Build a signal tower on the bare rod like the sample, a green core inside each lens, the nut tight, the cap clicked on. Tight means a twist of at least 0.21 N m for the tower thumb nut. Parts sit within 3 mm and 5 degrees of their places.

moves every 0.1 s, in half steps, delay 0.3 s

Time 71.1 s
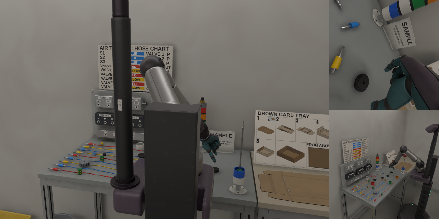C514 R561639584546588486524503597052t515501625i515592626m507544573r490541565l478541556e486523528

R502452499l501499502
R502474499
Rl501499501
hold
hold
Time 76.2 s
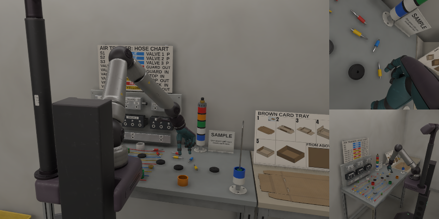C514 R526640582499595467561527575052t515501625i515592626m507544574r490541566l479539559e456522546

R582518506542520529500e613532484
R588508506546520524500e607530478
R591498504548518515500e599528474
R590490503547518511500e590526471
R588486499544516503500e580522468
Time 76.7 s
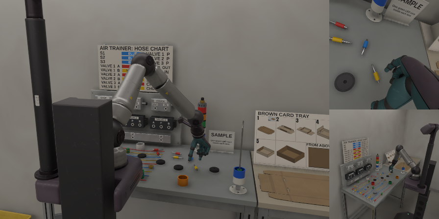C514 R540646583473596493566524572052t515501625i515592626m507544574r490541566l479539559e478528545

R581484497539514499500e568520469
R571484494532512497500e555518471
R559484493527510496500e543514477
R541488493518508497500
R524490495512506499500
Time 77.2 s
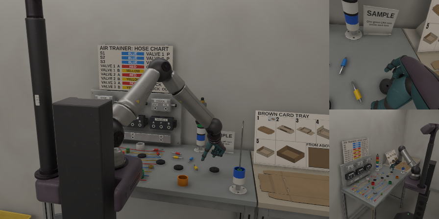C514 R556644584470593523572507569052t515501625i515592626m507544574r490541566l479539559e494532539

hold
hold
R500498497502500499500
hold
hold
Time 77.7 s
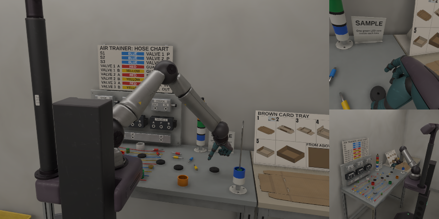C514 R562642584471591531575501566052t515501625i515592626m507544574r490541566l479539559e498534537

hold
R496524498t500504500i500496500
R496552498
R498576497t500504500
R498584497t500504500i500496500
R498574497t500504500i500496500
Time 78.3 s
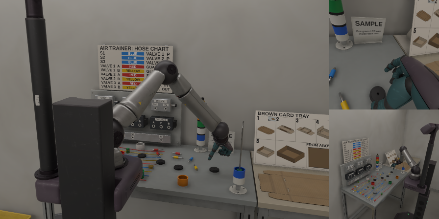C514 R562644584472591532575500567050t515502625i515591626m507544574r490541566l479539559e499535537

R499558498t500504500i500496500
R499536498t500504500i500496500
Ri500496500
Rt500503500i500496500
Rt500503500i500495500
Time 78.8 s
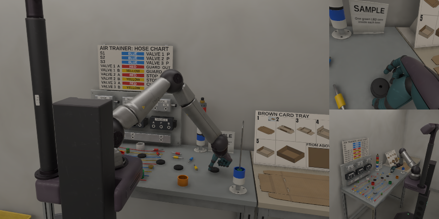C514 R562658583472591532575500567041t515508625i515585626m507544574r490541566l479539559e504544539

Rt500503500i500495500
Rt500504500i500495500
Rt500504500i500494500
Rt500504500i500494500
Rt500504500i500494500
